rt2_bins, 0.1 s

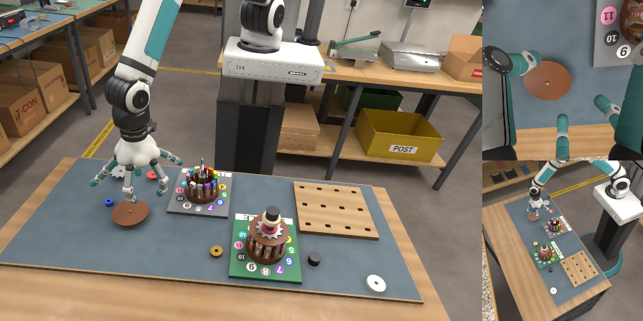R 543 -264 105, 0 1 -100, 85 52 0, 90, tips 0 -53 147, 112 -36 130, 31 43 147, -31 43 146, -111 -36 131. Base. Camera 1102 -19 639, -80 0 -60, -6 99 8

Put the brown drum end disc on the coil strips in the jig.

0 134 122 120 128 128 128 109 128 128 128 128 128 128 128 128 128 128 128 128 128 128 128 128 128 128
